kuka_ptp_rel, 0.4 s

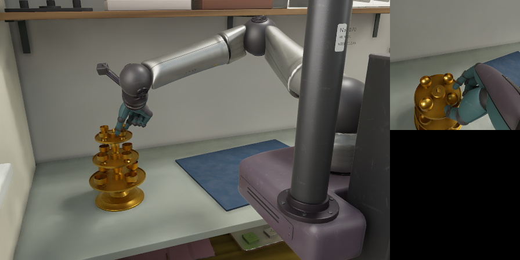R joints 2 72 78 100 61 -87 -30, 528 353 246, 31 39 -87, 79 -61 0, 22, tips 15 21 124, 15 72 125, 7 44 68, -10 41 61, -22 40 55. Torso joints 830. Base. Camera -417 456 569, 89 -31 -34, -33 -94 -1

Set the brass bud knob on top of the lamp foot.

PTP_REL {A1 8.76, A2 -1.51, A3 1.48, A4 7.65, A5 2.41, A6 -0.51, A7 -2.11}
GRIP(25.0)
SET_thumb({thumb_x -0.4, thumb_y -2.0, thumb_z 0.0})
SET_index({index_x 0.0, index_y 1.1, index_z 0.0})
SET_middle({middle_x 0.8, middle_y -0.7, middle_z 2.9})
SET_ring({ring_x 0.0, ring_y -0.5, ring_z 2.1})
SET_little({little_x -1.0, little_y 0.9, little_z 0.0})
